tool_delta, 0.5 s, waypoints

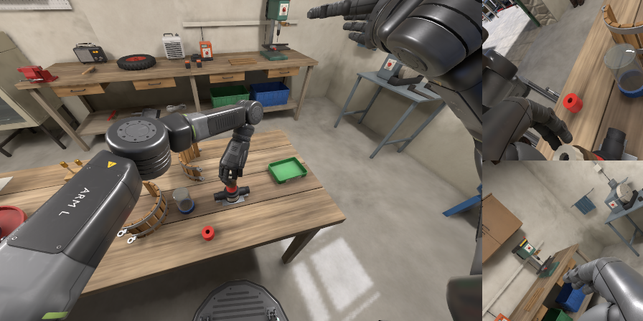R 181 19 424, -55 10 83, 83 -3 56, 96, tips 15 -12 123, 21 106 124, 4 106 125, -13 107 122, -28 104 102. L -36 442 359, 0 100 0, 43 0 90, 35, tips 14 -22 124, 23 -72 126, 6 -72 126, -10 -40 66, -21 -39 59. Base. Head -4 42. Camera 585, 0 72 70, 100 0 0

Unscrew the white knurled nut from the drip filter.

R500500499 L500500500500500500475t502485497i499512499m500510498r500500498l500500500 B500500500
